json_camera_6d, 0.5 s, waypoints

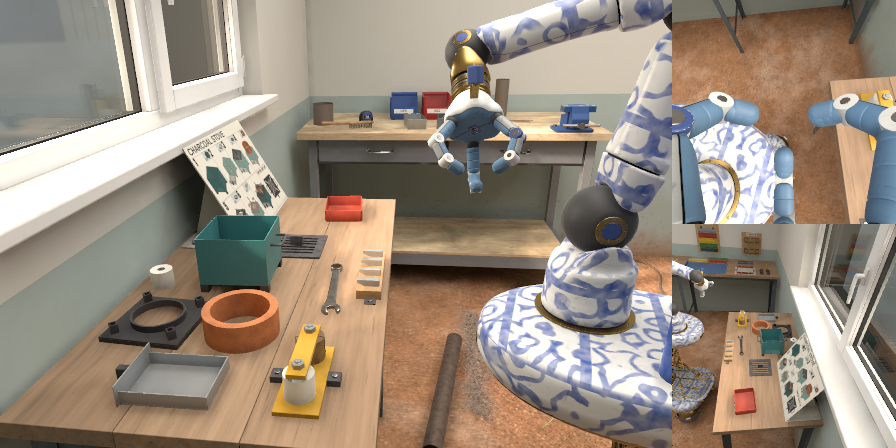R 204 -65 726, -6 88 -47, -75 27 60, 46, tips 0 -31 133, 27 15 132, -27 15 132. Base. Camera 523, -2 -93 -36
{"arm": {"position": [0.204, -0.065, 0.726], "rotation": [-0.654, -0.389, -0.649, -0.754, 0.266, 0.601], "gripper": 0.046, "thumb": [0.000, -0.031, 0.133], "index": [0.027, 0.015, 0.132], "middle": [-0.027, 0.015, 0.132]}, "base": [0.000, 0.000, 0.000]}

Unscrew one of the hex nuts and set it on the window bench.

{"arm": {"position": [0.204, -0.065, 0.727], "rotation": [-0.654, -0.390, -0.648, -0.754, 0.267, 0.600], "gripper": 0.046, "thumb": [0.000, -0.031, 0.133], "index": [0.027, 0.015, 0.132], "middle": [-0.027, 0.015, 0.132]}, "base": [0.100, -0.061, 0.183]}
